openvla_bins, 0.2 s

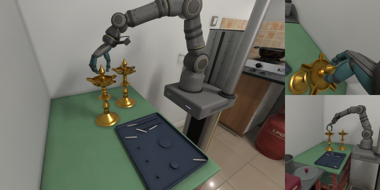R -182 -111 582, -3 87 49, -81 27 -53, 35, tips 13 16 105, 17 63 105, 4 63 105. Base. Camera 467, 4 -88 -48

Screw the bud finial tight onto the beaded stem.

129 128 129 131 60 92 107 128 128 128 128 128 128 128 128 128 128 128 128
